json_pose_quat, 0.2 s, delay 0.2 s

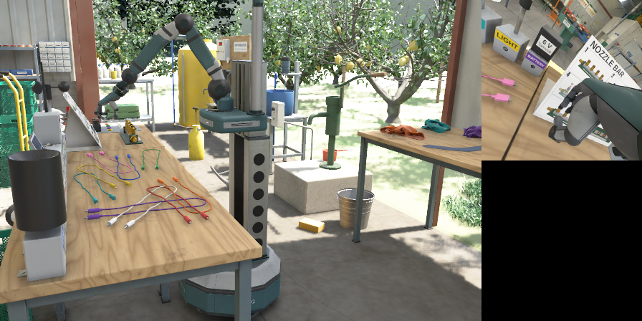R 582 -140 142, 0 0 -100, 96 -28 0, 12, tips 17 27 107, 18 66 108, 6 44 74. Base. Camera 780 1988 482, -38 -89 -25, -92 39 1
{"arm": {"position": [0.582, -0.140, 0.142], "rotation": [0.001, 0.801, 0.598, 0.000], "gripper": 0.012, "thumb": [0.017, 0.027, 0.107], "index": [0.018, 0.066, 0.108], "middle": [0.006, 0.044, 0.074]}, "base": [0.000, 0.000, 0.000]}

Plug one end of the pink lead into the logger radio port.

{"arm": {"position": [0.586, -0.106, 0.129], "rotation": [0.023, 0.752, 0.659, -0.025], "gripper": 0.015, "thumb": [0.017, 0.025, 0.107], "index": [0.018, 0.068, 0.108]}}
